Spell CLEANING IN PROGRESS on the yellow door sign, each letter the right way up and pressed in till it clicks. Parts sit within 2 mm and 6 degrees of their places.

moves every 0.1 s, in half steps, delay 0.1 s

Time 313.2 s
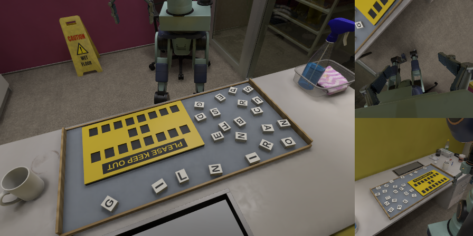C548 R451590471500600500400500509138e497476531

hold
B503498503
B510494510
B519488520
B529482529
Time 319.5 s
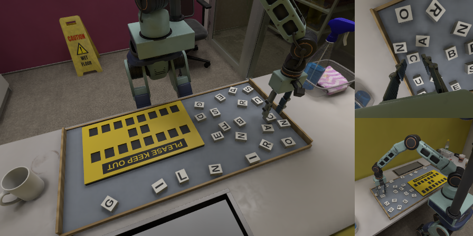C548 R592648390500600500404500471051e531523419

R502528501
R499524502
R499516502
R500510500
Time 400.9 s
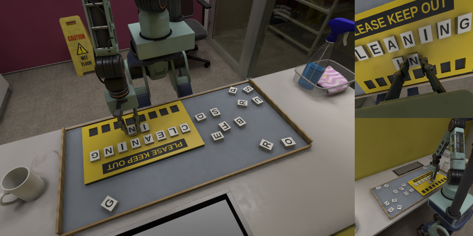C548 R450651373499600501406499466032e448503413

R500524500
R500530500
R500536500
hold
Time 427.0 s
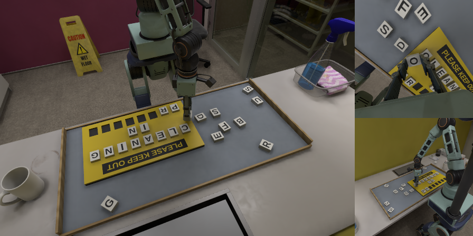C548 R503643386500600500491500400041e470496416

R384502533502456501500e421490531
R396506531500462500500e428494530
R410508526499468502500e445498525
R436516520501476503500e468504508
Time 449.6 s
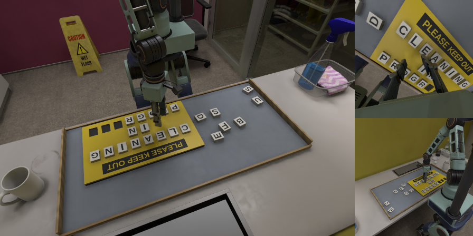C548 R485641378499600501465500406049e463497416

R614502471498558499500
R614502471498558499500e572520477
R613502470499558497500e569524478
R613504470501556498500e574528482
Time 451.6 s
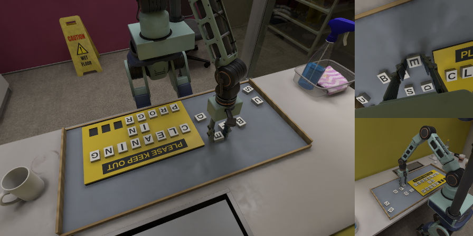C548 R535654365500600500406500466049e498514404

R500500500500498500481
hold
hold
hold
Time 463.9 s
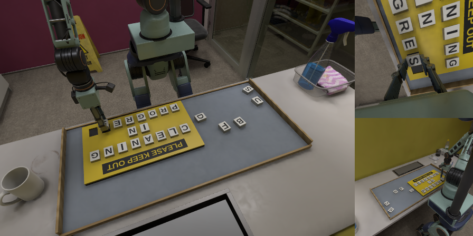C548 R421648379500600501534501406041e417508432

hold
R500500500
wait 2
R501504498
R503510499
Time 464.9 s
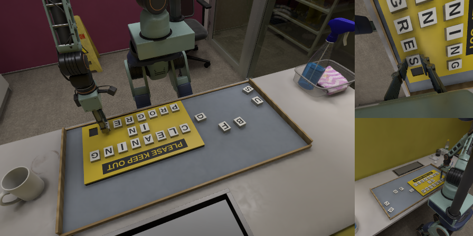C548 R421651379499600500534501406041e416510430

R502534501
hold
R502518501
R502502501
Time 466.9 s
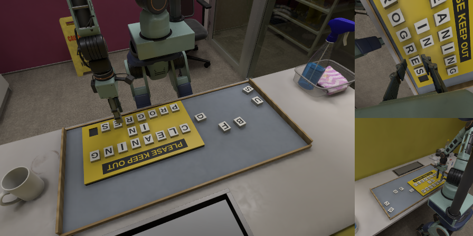C548 R444642387499600500517500401049e433497431

R620496526502526501500e573480475
R619498512503528499500e573488468
R623500501501528498500e576494465
R629502501501528498500
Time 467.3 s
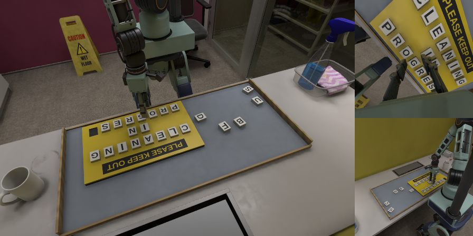C548 R466641390499600500499500400049e446493427

R634502511501528498500
R636500523501528498500
R640500537501528498500
R637500551501526498500
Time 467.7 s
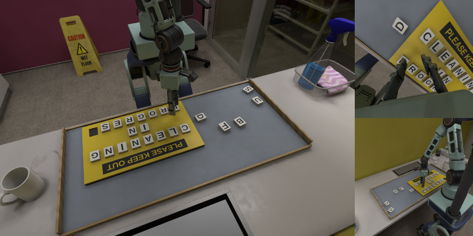C548 R500641395499600500475500403049e471492421

R627500560501526498500
R619500572501528498500
R608502579501528498500
R598502577500526500500e573502528
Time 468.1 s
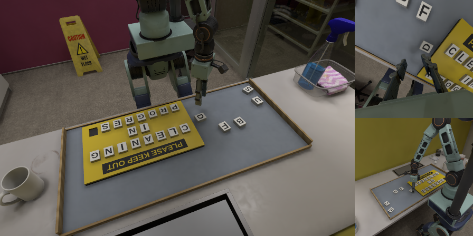C548 R523641408499600500458500409049e487492424

R597500568500526500500e567506526
R603500558501528498500e568510524
R610502548501528498500e567518520
R615504541501526498500e568524518
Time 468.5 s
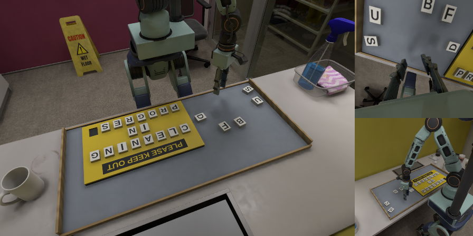C548 R545641423499600499440499420049e504493431

R619504540501526498500
R614506538501526498500
R598508535501524498500
R577518527501518498500
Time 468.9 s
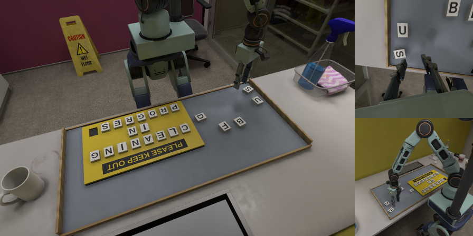C548 R570642432499600500425499433049e519499436

R552530516501510498500
R527532507501506498500
R509524503
R500514500
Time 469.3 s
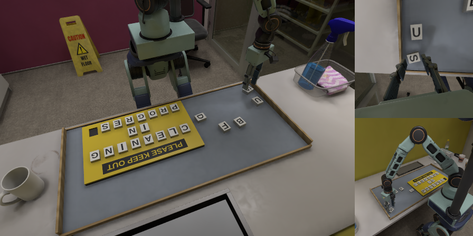C548 R580648435499600500420500440049e529506437

hold
hold
hold
R500514500
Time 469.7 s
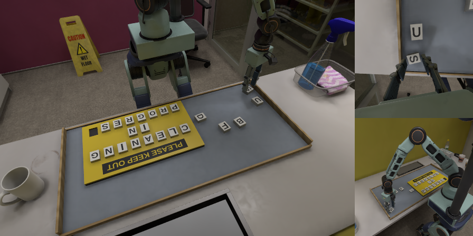C548 R580649435500600500420500439049e530507437

R498526499
R497524501
R500512500
R500506500
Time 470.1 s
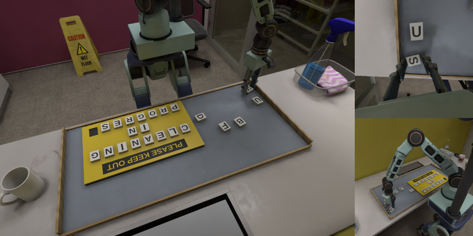C548 R580654435500600500420500439049e533510437

hold
hold
R500500500500500500481
hold
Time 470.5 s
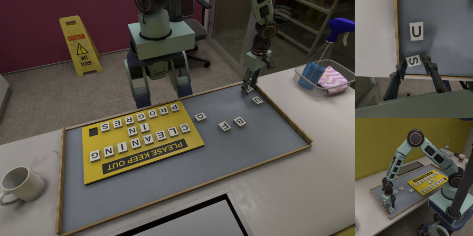C548 R580654435500600500420500439049e533510437

hold
hold
hold
hold
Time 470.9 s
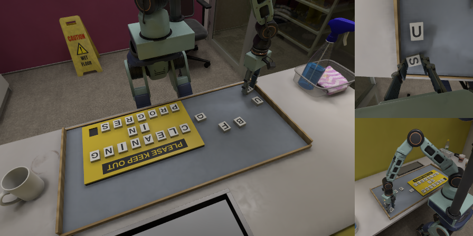C548 R580654435500600500420500439041e533510437

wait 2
R500478500
R496458499
R481454493500496500500
R460464486499490502500
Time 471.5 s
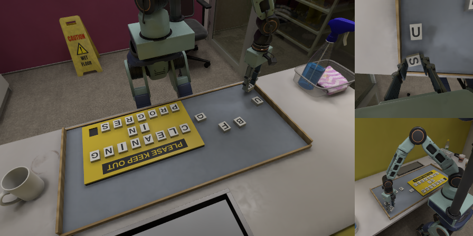C548 R579648435500600500421500439041e530507437

R432474476500486500500
R408484467500482500500
R386490462502476501500
R379494459501474503500
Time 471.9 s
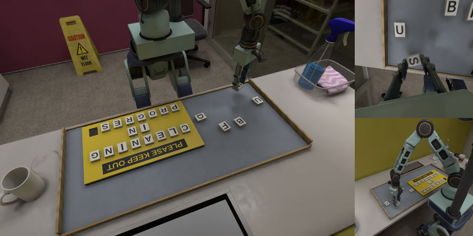C548 R559643428500600500431500428041e515497434

R371496456499472502500
R374498453499472502500
R390500440499474502500e420490463
R400500422499474502500e416500455
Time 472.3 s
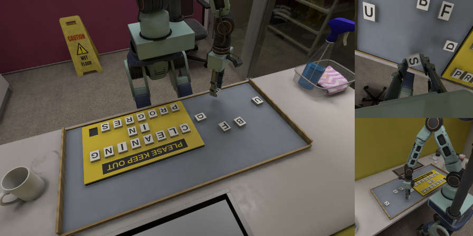C548 R532642416500600500447500415041e498493428

R394500416501472503500e412502460
R384500419500472500500e407502469
R370498424498474499500e399500479
R363498439497474501500e397502491
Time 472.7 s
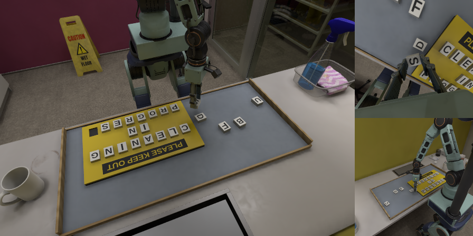C548 R511643400500600501464501407041e482493421

R355500453499472502500e397502504
R353500467499472502500e401502516
R355500483499474502500e404502525
R358498494499474502500e408502533
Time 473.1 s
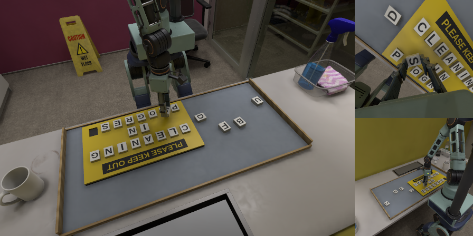C548 R479642391500600501484501401041e458494421

R366498495499472502500
R374500489499472502500
R371500475499472502500
R373500463499474502500
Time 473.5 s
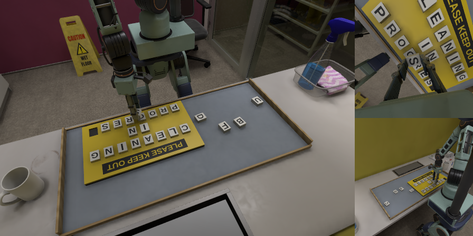C548 R450642389500600501505501400041e438496429

R371502456499474502500
R376502456499474502500
R385504459499474502500
R401508467497478501500
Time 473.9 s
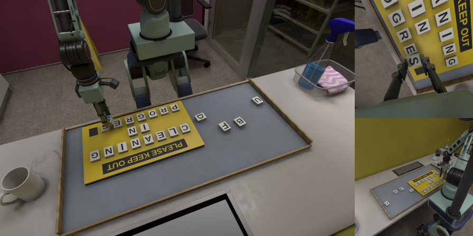C548 R420643378500600502527502404041e417506435

R431516478497486501500
R459524485499492502500
R482526491e486522491
R495522496499498502500e492516493
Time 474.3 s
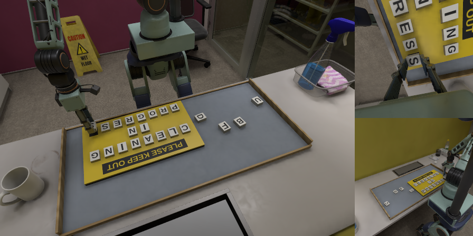C548 R409647375500600502534502406041e410513434

R502512501
hold
hold
hold
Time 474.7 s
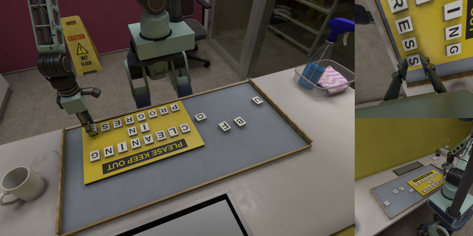C548 R409649375499600501534501406041e410514434

R501506498
R502512501
R502516501
R500516500
R500526500
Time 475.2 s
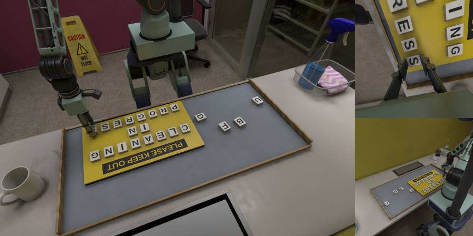C548 R410651375499600501534501406041e410515433

R502532501
R502536501
hold
R502520501
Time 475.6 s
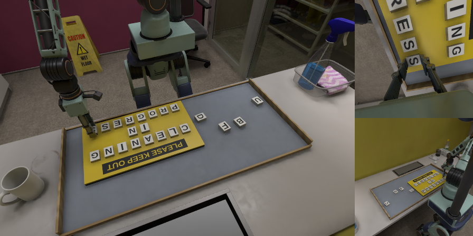C548 R409652375499600501534501406041e409516431

R502504501
R502500501
hold
R502498501
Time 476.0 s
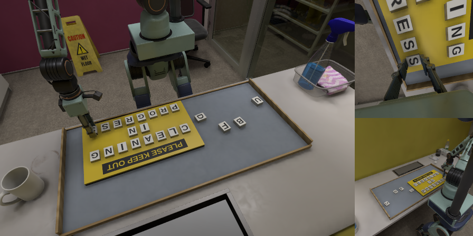C548 R409652375499600501534501406041e410516432

hold
R502498501500500500510
R502498501500500500508
hold
hold
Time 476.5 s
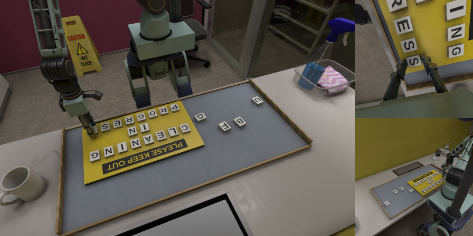C548 R410652375499600501534501406049e410515432

R498498499
R500484500
R499466502
R504442508
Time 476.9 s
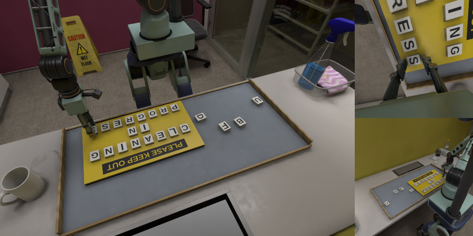C548 R410648375499600501534501406049e411513434

R509420512500500500540
R514402522500500500540
R519394530501500498540e536434566
R520404533501500498540e537442562
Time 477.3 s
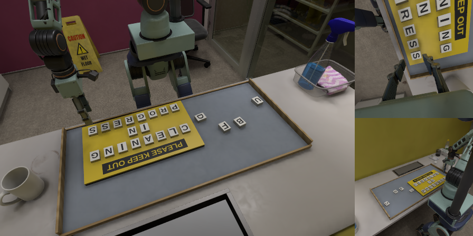C548 R412631378499600500534501406065e416503441

R519420530501500498528e541452553
R515442522e533466537
R510466514e521482520
R504486506e508494507
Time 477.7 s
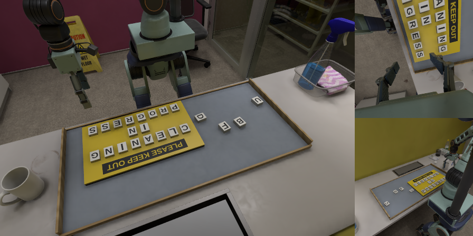C548 R416615384499600500534500406100e425492453

Re499500502
hold
hold
hold
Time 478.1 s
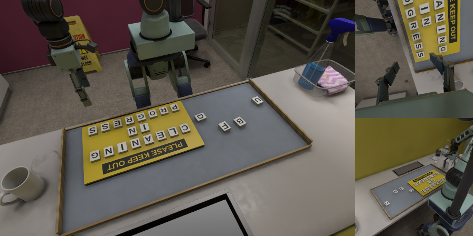C548 R416614385500600501534501406100e426491454

hold
hold
hold
hold
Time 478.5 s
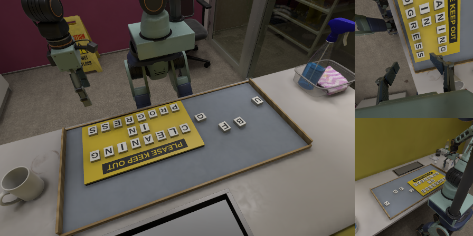C548 R416614385500600501534501406100e425491454

hold
hold
hold
hold
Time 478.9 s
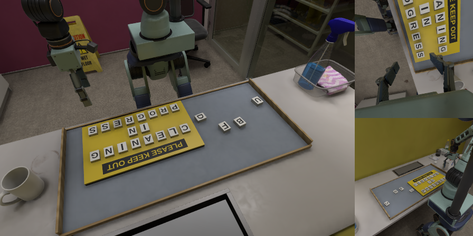C548 R416614385500600501534501406100e425491454

done
